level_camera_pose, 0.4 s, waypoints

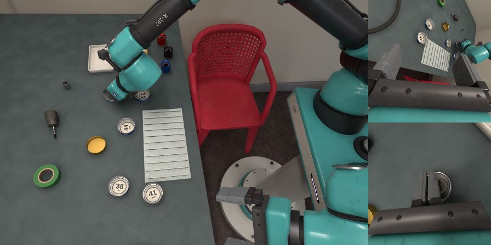R -199 604 448, -66 74 15, 37 14 92, 2. L 117 430 42, -83 51 21, -18 -60 78, 94. Camera 631, 7 87 49, 100 -8 0
R450651362434574515537514592002 L529607260417551521482440578094

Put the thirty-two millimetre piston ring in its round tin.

R450650362434574514537515592009
